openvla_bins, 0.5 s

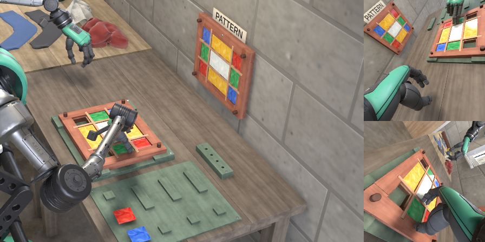R -179 68 1844, 24 68 69, -48 -54 69, 53, tips 15 12 125, 23 80 125, 6 81 126, -10 42 60, -22 40 54. L -366 -212 2107, -7 82 57, -95 -22 20, 26, tips 15 -26 125, 24 -67 126, 7 -67 125, -10 -40 66, -22 -39 59. Base. Camera 1159, 7 -82 -57

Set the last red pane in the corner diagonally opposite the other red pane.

134 141 89 122 122 138 172 128 126 128 128 130 128 128 130 128 127 128 131 128 127 132 128 128 128 128 128 128 70 128 128 128 128 128 128 128 128 128 128 128 128 128 128 128 128 128 128
